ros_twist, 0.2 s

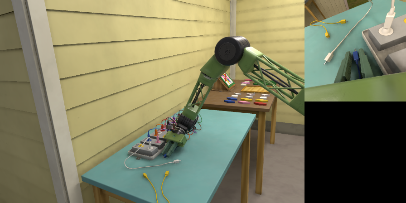R 911 93 829, 13 85 -50, 99 -15 0, 22. Base. Camera 356 969 1400, 55 -80 -26, -83 -55 -8

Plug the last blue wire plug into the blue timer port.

twist: {linear: {x: 0.000, y: 0.000, z: 0.000}, angular: {x: 0.00, y: 0.00, z: 0.00}}
gripper: {position: 0.000}
cmd_vel: {linear: {x: 0.000, y: 0.000}, angular: {z: 0.00}}
